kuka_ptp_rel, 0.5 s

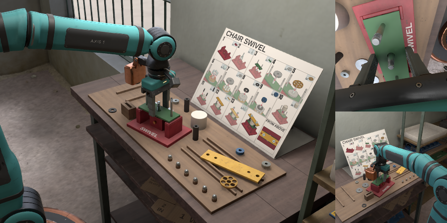R joints 18 -11 115 1 75 -114, 518 -142 91, 1 2 -100, -99 -11 -1, 54. Camera -212 -989 757, 57 63 -52, 74 -67 0

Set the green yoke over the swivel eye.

PTP_REL {A1 0.00, A2 0.08, A3 0.61, A4 0.00, A5 -0.69, A6 -0.02}
GRIP(43.5)
